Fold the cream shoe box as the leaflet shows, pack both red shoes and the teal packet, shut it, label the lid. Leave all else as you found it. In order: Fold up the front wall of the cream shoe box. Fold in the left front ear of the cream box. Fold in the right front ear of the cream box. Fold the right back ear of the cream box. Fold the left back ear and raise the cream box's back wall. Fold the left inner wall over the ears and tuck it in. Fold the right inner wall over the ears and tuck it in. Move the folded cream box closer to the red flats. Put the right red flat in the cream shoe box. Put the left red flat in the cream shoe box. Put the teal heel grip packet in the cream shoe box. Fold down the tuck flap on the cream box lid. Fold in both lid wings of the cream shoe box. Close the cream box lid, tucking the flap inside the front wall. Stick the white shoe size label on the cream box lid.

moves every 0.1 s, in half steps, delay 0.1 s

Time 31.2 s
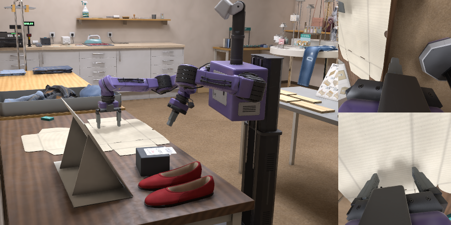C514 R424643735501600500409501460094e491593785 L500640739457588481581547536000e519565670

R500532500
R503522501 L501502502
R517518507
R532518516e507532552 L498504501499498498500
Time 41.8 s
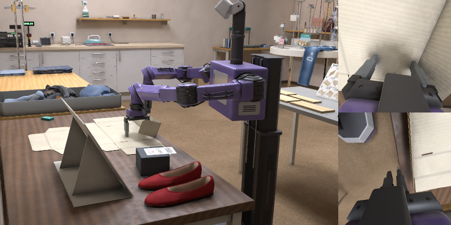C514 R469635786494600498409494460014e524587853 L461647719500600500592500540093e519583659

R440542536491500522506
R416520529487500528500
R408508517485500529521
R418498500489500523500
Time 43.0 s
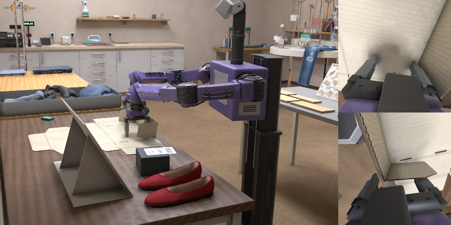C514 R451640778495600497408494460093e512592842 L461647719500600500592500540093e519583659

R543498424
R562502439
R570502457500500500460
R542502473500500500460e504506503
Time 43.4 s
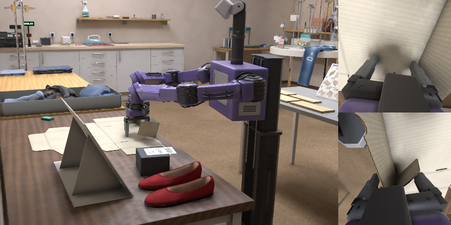C514 R460639765499600500408499460093e505593835 L461647719500600500592500540093e519583659

R507502481499500498460e495508489
R482502486499500498461
R480504490
hold
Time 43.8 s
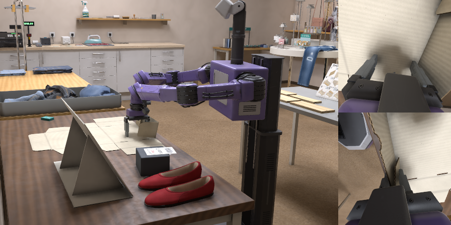C514 R462639762498600500408498461020e505593834 L461647719500600500592500540094e519583659

R496502500501498497511 L499524498
R496472500
R494436501
R488400508e488450497
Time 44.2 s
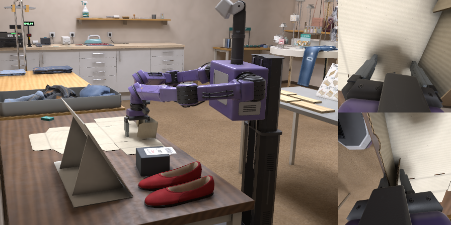C514 R462638762499600500408499460030e504593833 L461647719500600500592500540094e519583659

R478388515499504498540e490448498 L502524499
R458412518499524494540 L508524503e501514497
R435450518497546490535 L519524511e502512495
R413486517496570487500 L536524520e505512487
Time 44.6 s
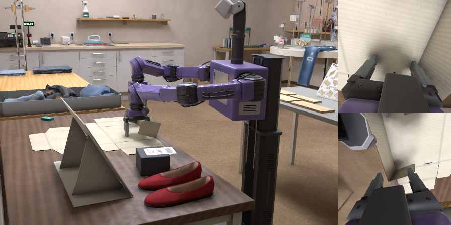C514 R457620764501600499406500467070e502585833 L461647719500600500592500540094e519583659

R399500520495586485500 L553524528e504506485
R390514526494596483500 L569524533e506504480
R390524531492598484500 L577524536e505504482
R393536531492598484500 L579524535499500498500
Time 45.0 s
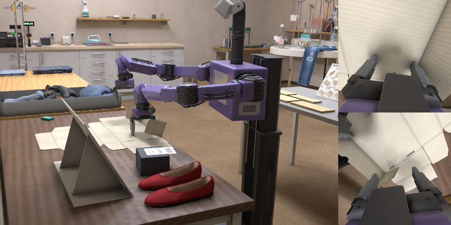C514 R441619768509599494402510516094e498582826 L469647723500600500591500541094e519582657

R396542532493598486500 L573524532
R397550530495600485500 L561524526
R403558529495598485500 L547524519
R423564519496586487500
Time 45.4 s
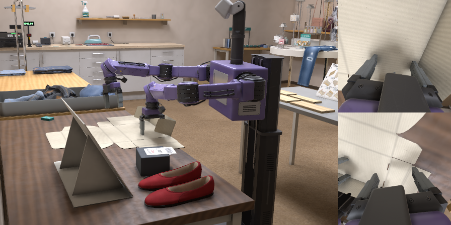C514 R423626773512598483428521566094e494581817 L480647728500600500591500541093e520581655

R446562513496570491500
R471546505497544495500 L511524504
R487524504
Re502512499
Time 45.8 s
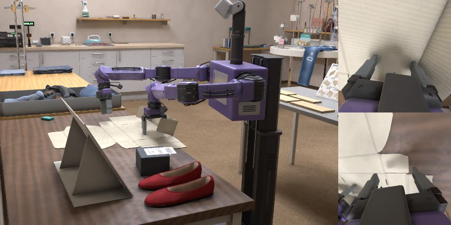C514 R415635775511597476459526588094e491582807 L482647729500600500591500541094e520580655

hold
hold
hold
R498502501
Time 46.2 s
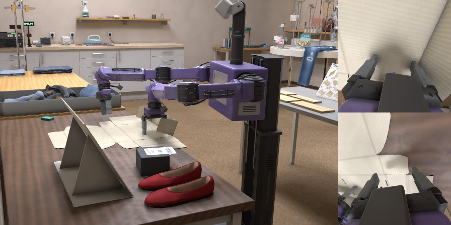C514 R415636775510597476460526588094e491584807 L482647729500600500591500541094e520580655

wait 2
R500520500 L503522501496502506500
R500538500500502500500 L498520501494502514500
R502546499 L497518499492502520500e499502503
R500540496 L497518499490502520500e499500503
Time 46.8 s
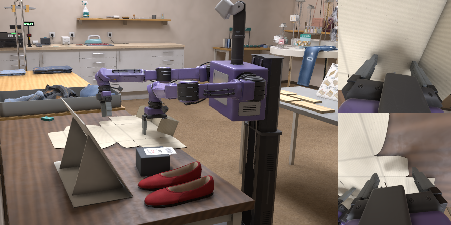C514 R415638775510597476461526588094e491585806 L482647729497600499591503541094e520579655

R502526486 L497518499492502515500e499502503
R505512478 Le499504503
R507496479
R504484485
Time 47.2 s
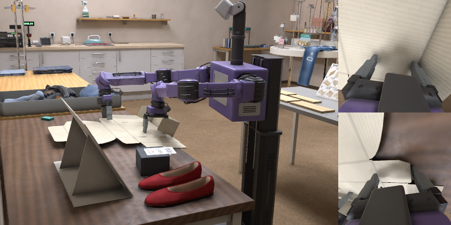C514 R416643773510597476461526588094e491587807 L482647729489599495591512541094e520578655

R502466490
R503450488
R507434477499500498500
R510430466 L497522499501502502500
